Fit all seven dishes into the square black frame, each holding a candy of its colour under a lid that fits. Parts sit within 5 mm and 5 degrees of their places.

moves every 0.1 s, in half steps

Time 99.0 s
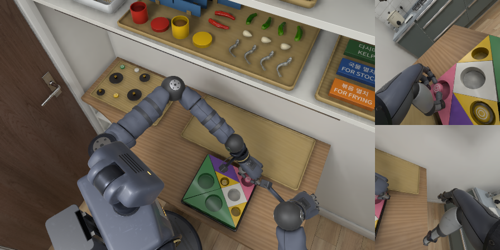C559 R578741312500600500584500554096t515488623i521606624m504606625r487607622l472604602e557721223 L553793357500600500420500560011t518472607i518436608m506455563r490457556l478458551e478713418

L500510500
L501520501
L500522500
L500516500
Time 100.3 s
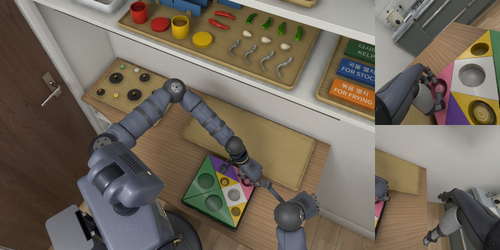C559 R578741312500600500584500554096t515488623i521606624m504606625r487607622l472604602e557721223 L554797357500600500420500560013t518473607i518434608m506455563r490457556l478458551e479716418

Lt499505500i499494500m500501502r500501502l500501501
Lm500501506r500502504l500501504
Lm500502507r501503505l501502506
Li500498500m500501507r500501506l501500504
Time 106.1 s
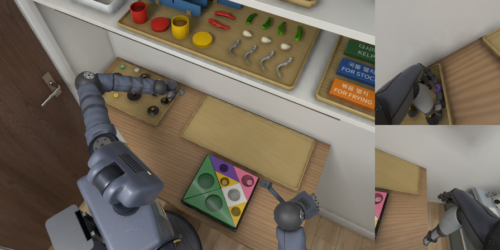C559 R578741312500600500584500554096t515488623i521606624m504606625r487607622l472604602e557721223 L469804477500600500471500404011t518472607i518435608m506456569r490460561l479460555e392721433

L500496500
L500476500m500500497r500499497l500499498
L501450499
L509434486m500500497r500499497l500499498
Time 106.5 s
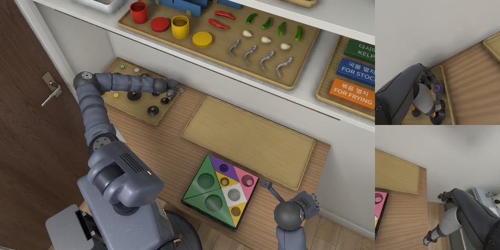C559 R578741312500600500584500554096t515488623i521606624m504606625r487607622l472604602e557721223 L469798477500600500471500404011t518472607i518436608m506456565r490459558l479459553e389720432

L517434466500502500500
L537450432500504500500
L554470404500504500500m500499499r499499499l500499499
L563482390500506500500e547488519
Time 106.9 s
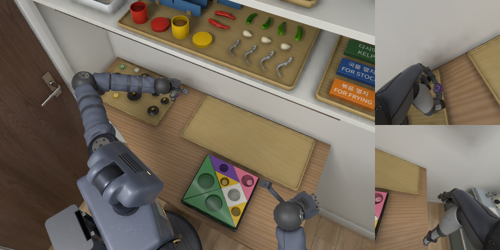C559 R578741312500600500584500554096t515488623i521606624m504606625r487607622l472604602e557721223 L477787463501600500469500405011t518472607i518436608m506456563r490459557l478459551e390719432

L566486387500506500500e564484522
L564490386500506500500e575482524
L563492387499506501500e590482523
L563494387499504501500e606486519
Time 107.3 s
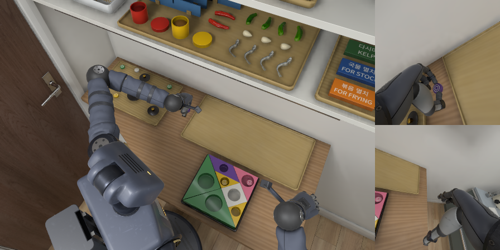C559 R578741312500600500584500554096t515488623i521606624m504606625r487607622l472604602e557721223 L491785438501600500464501407011t518472607i518436608m506455563r490458556l478458551e407715437

L563500387499504501500e617486513
L563504387500506500500
L564504386500506500500
L561510386499506501500e637504479
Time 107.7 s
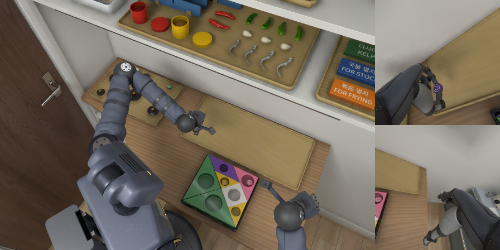C559 R578741312500600500584500554096t515488623i521606624m504606625r487607622l472604602e557721223 L505785414500600501461501408011t518472607i518436608m506455563r490458556l478458551e434714438

L563512387500506500500e635508468
Re500502497 L564516389500506500500e632512457
L561520389499506501500e626522443
L559520394499506499500e612524440
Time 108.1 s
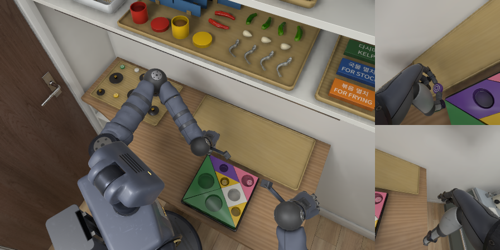C559 R578741312500600500584500554096t515488623i521606624m504606625r487607622l472604602e557721223 L519789389500600500457500410011t518472607i518436608m506455563r490458556l478458551e463717429

L551522404e594524438
L541516425499504499500
L529512446
L514506475500502500500
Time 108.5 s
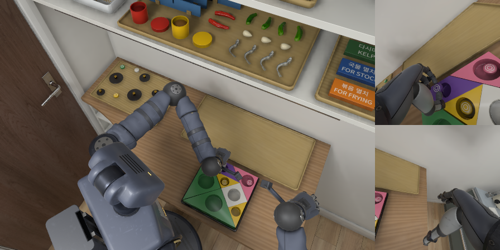C559 R578741312500600500584500554096t515488623i521606624m504606625r487607622l472604602e557721223 L528792372500600500455500411011t518472607i518436608m506455563r490458556l478458551e479722417

L503502494
hold
hold
L503510500
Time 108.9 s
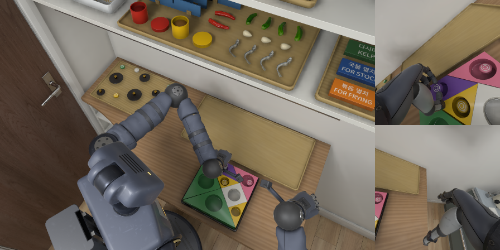C559 R578741312500600500584500554096t515488623i521606624m504606625r487607622l472604602e557721223 L528793371500600500455500411011t518472607i518436608m506455563r490458556l478458551e480722416

L503520500499500499500
L500522500
L499516501
L500508500
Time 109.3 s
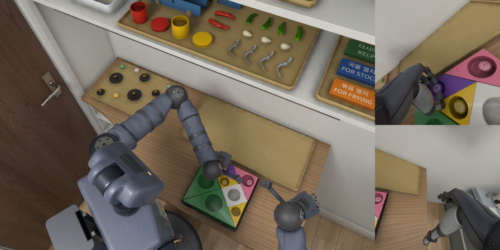C559 R578741312500600500584500554096t515488623i521606624m504606625r487607622l472604602e557721223 L529797371500600500455500411011t518472607i518436608m506455563r490458556l478458551e480725416

hold
hold
Li501505498r500499500
Lt500499499i500502499
Lt500501500i500499500r500501500
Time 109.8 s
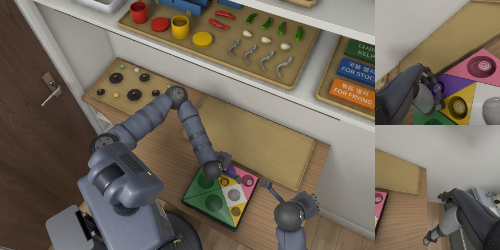C559 R578741312500600500584500554096t515488623i521606624m504606625r487607622l472604602e557721223 L529797371501600500455500411012t518472607i518435608m506455563r490457556l478458551e480725416

Lt500503500i500498500r500501500
Lt500504501i500496500
Lt499505500i499495500
Lt499503500i499494500m500501505r500500503l500502504
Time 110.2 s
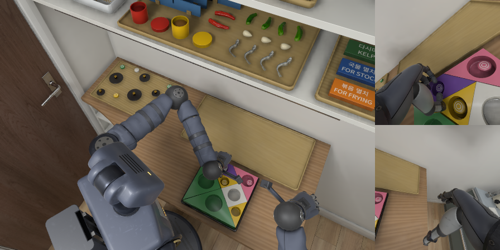C559 R578741312500600500584500554096t515488623i521606624m504606625r487607622l472604602e557721223 L529797371501600500455500411017t517476607i517432608m506455563r490458556l478458551e480725416

Lm500502507r500501503l500501503
Lm500501509r500501507l501502506
Li500498500m500500506l501500503
L499496501m500499504l500500503
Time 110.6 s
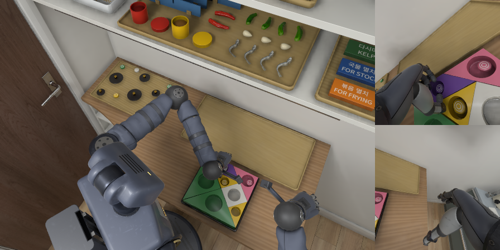C559 R578741312500600500584500554096t515488623i521606624m504606625r487607622l472604602e557721223 L529797371501600500455500411020t517478607i517428608m506457572r490460563l478460556e480725416

L499472504i500499500r500500502l500500502
L491448511i500501500r500500502e489464511
L464452544500504500500m500500501r500500502e453462541
L437470579500508500500l501500501e409466570
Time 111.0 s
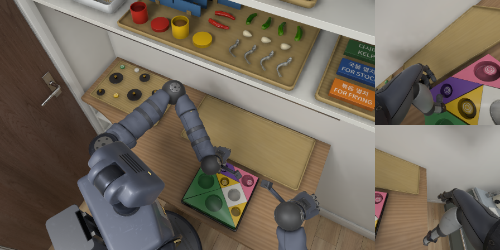C559 R578741312500600500584500554096t515488623i521606624m504606625r487607622l472604602e557720223 L526789375501600500454500411020t517478607i517428608m506456574r490460565l478460558e475719421

L422484597500510500500i500501500e382476574
L417488601500510500500e364476570
L416490600500510500500l500501501
L415488599500510500500
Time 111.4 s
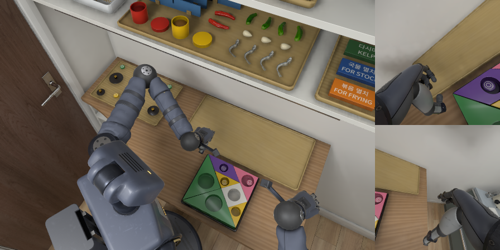C559 R578741313500600500584500554096t515488623i521606624m504606625r487607622l472604602e557720222 L508786397501600500447500415020t517478607i517429607m506456574r490460566l479460559e446714436

L409494596500510503500
L409494596501510501500
L408496594500510500500
L406496593500510500500
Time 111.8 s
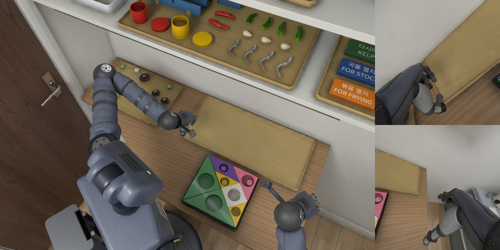C559 R578741312500600500584500554096t515488623i521606624m504606625r487607622l472604602e557720222 L489785418501600499440500420020t517478607i517429607m506456574r490460566l478461560e405716437

L403498590500510500500
L402500589501510501500e343540416
L401500587501510501500e366546407
L399502583500512500500
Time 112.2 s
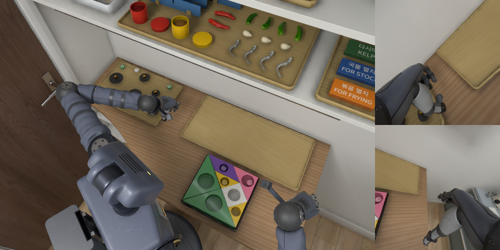C559 R578741312500600500584500554096t515488623i521606624m504606625r487607622l472604602e557721223 L467784437500600500434500425020t517478607i517429607m506456574r490460566l478461560e371725420

L396504580500512500500
L392506579501512501500
L391508574501512501500e447506429
L391510572501512501500e462508442
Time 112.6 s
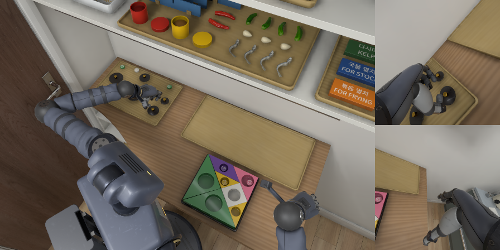C559 R578741312500600500584500554096t515488623i521606624m504606625r487607622l472604602e557721223 L444786454500600499428500431020t517478607i517429607m506456574r490460566l478461560e355728402

L389512567500512500500e471502453
L387514564500514500500e479506462
L385516560501514501500e487512473
L387516556501514501500e493518482
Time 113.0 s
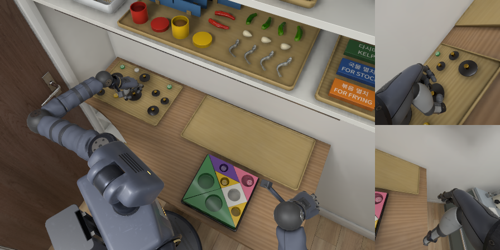C559 R578741312500600500584500554096t515488623i521606624m504606625r487607622l472604602e557720223 L419788468500600499422500438020t517478607i517429607m506456574r490460566l478461560e350729394

L388518549501512501500
L399516543503512500500
L421516531501510501500
L445512521500506500500
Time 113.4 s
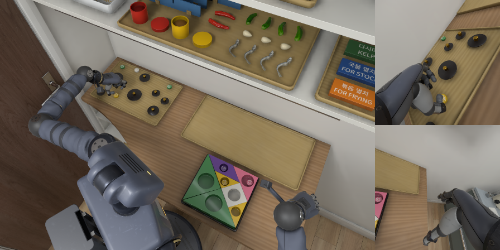C559 R578741312500600500584500554096t515488623i521606624m504606625r487607622l472604602e557721223 L398792477501600500417501444020t517478607i517429607m506456574r490460566l478461560e350734393

L472506511
hold
hold
hold
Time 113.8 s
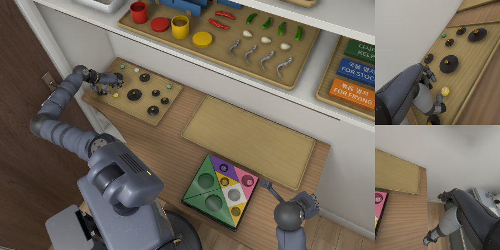C559 R578741312500600500584500554096t515488623i521606624m504606625r487607622l472604602e557721223 L394793479501600500416501445020t517478607i517429607m506456574r490460566l478461560e351735393

L500514500500502503500
L499532501
L499538501
L500534500
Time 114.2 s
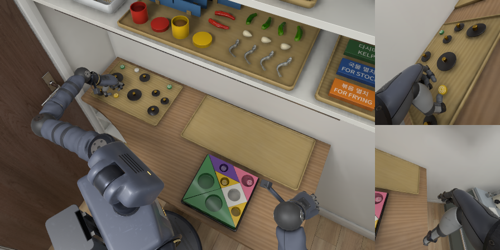C559 R578741312500600500584500554096t515488623i521606624m504606625r487607622l472604602e557721223 L394798479500600500416499446020t517478607i517429607m506456574r490460566l478461560e351736394

L500530500
L500524500
L500514500
hold
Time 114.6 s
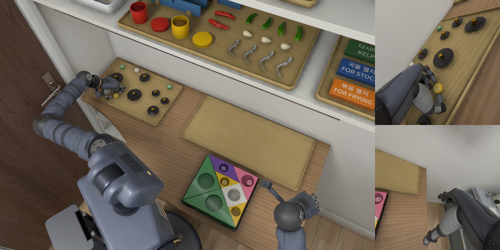C559 R578741312500600500584500554096t515488623i521606624m504606625r487607622l472604602e557721223 L394804479500600500416500446020t517478607i517429607m506456574r490460566l478461560e352737395

hold
hold
Lt501495499i501505500
hold
Li501505500
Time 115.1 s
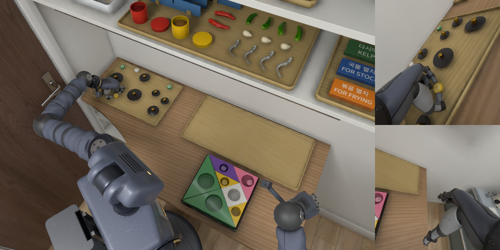C559 R578741312500600500584500554096t515488623i521606624m504606625r487607622l472604602e557721223 L394804479500600500416500446014t517474606i518433607m506456574r490460566l478461560e352737395

Lt500498500i500505500
Li500505500
Lt500501500i499500500
Lt500500499i500501499m500500499l500500499
Lt500497499i501503498m500500497r500500497l501500497
Li501505498
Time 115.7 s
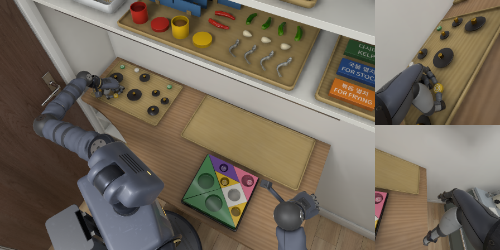C559 R578741312500600500584500554096t515488623i521606624m504606625r487607622l472604602e557721223 L394804479500600500416500446012t517473606i518436607m506456573r490460565l478461559e352737395

Lt500496499i501506498m500500497r500500497l501499497
Lt500495499m500500497r500500497l501499497
Lm500500497
Lt500496498i501507497m500500497r500500497l500500498
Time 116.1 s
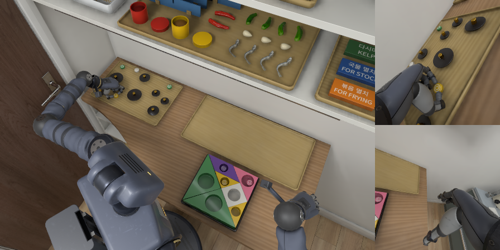C559 R578741312500600500584500554096t515488623i521606624m504606625r487607622l472604602e557721223 L394803479500600500416500446011t517472607i518436608m506456569r490460561l479460555e352737395

L500488500m500500497r500499497l500500498
L500464500
L510444499m500500497r500499497l500499498
L527434493500502500500e496484499
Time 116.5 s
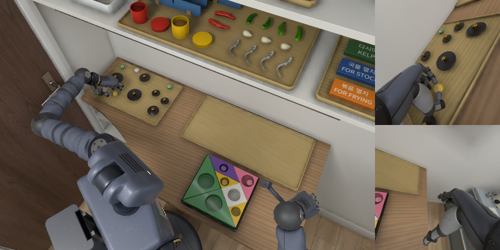C559 R578741312500600500584500554096t515488623i521606624m504606625r487607622l472604602e557721223 L394797479500600500416500446011t517472607i518436608m507456566r490459558l479460553e351735394

L558442485500504500500
L593464475500508500500m500499498r500499499l500499499
L616482467500510500500
L623488460500512500500
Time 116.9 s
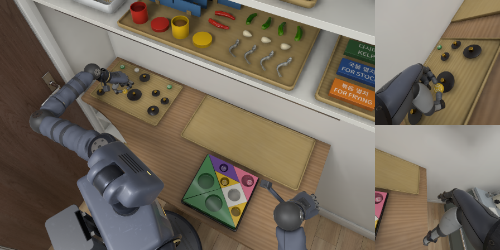C559 R578741312500600500584500554096t515488623i521606624m504606625r487607622l472604602e557721223 L413788474499600500413500450011t517472607i518436608m507455563r490458557l478459551e352731396

L620488451500512500500e515486530
L616490444500510500500e520488534
L612492437500510500500e522490534
L609492431499510499500e525488537
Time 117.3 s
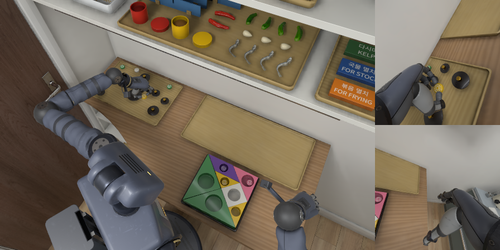C559 R578741312500600500584500554096t515488623i521606624m504606625r487607622l472604602e557721223 L438786462498600500409499458011t517472607i518436608m507455563r490458556l478459551e356728404

L608492427500510497500e529484541
L602498421499510499500e537490545
L599498418500510500500e544490550
L595498414500510500500e549486553
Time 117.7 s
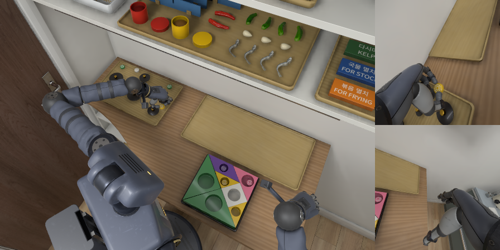C559 R578741312500600500584500554096t515488623i521606624m504606625r487607622l472604602e557721223 L461785445499600501406499465011t517472607i518436608m507455563r490458556l478459551e364725414

L592500409499510499500e561486555
L590502406499508499500
L585502404500508500500
L583504401500508500500
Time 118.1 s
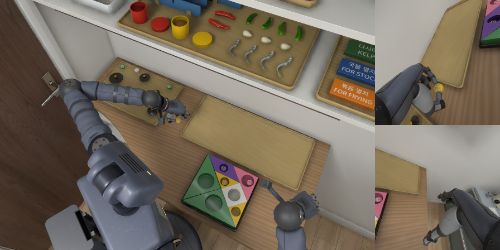C559 R578741312500600500584500554096t515488623i521606624m504606625r487607622l472604602e557721223 L481785425499600501404499472011t517472607i518436608m507455563r490458556l478459551e380721427

L580504399499508499500
L577504396499508499500
L574506393499508499500e640488539
L571506390499508499500e653488526
